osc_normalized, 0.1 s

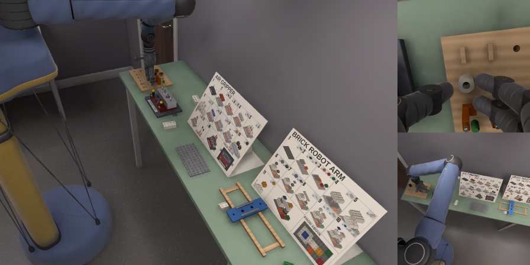R 699 -52 63, 0 0 -100, 45 89 0, 25, tips 0 -24 177, 15 23 178, -15 23 178. Base. Camera -207 -1364 1004, 54 54 -65, 73 -69 4

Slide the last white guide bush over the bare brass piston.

[0.001, 0.001, -0.030, 0.000, 0.000, 0.000, 0.67, 0.000, 0.000, 0.000, 0.000, 0.000, 0.000, 0.000, 0.000, 0.000, 0.000, 0.000, 0.000]
